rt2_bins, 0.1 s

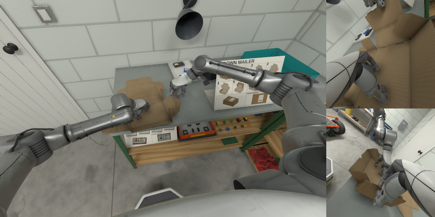R 613 -204 904, 1 11 -99, 5 99 11, 3, tips 16 30 122, 21 49 121, 7 49 68, -11 46 60. L 623 -8 786, 1 -1 -100, -66 75 -2, 28, tips 15 -20 122, 16 -82 123, 7 -47 80, -11 -43 72. Base. Head -13 51. Camera 127 -18 1442, 61 -14 -78, -23 -97 0

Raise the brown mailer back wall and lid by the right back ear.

0 128 128 128 128 128 128 207 127 126 128 127 133 128 128 126 131 128 129 130 128 128 128 128 128 128 168 128 128 128 128 128 128 128 128 128 128 128 128 128 128 128 128 128
